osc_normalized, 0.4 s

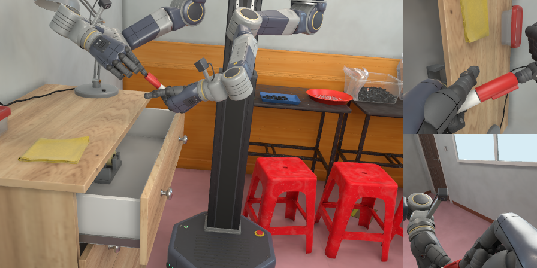R 546 -275 1151, -30 68 -67, 85 51 14, 0, tips 21 44 80, 18 45 124, 6 44 74, -10 40 66, -22 39 59. L 467 -240 1097, -71 -69 13, -38 54 75, 0, tips 65 -96 79, 23 -42 58, 6 -42 52, -12 -41 47, -30 -43 48. Camera 1514 -71 1371, -93 -4 -36, -7 100 6

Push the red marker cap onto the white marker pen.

[-0.026, 0.029, -0.030, 0.000, 0.000, 0.000, 1.00, 0.000, 0.000, 0.000, -0.005, 0.006, -0.002, 0.000, 0.000, 0.000, 0.000, 0.000, 0.000, 0.000, 0.000, 0.000, 0.000, 0.000, 0.000, 0.000, 0.000, 0.000, 1.00, 0.000, 0.000, 0.000, 0.000, 0.000, 0.000, 0.000, 0.000, 0.000, 0.000, 0.000, 0.000, -0.001, 0.003, -0.006]
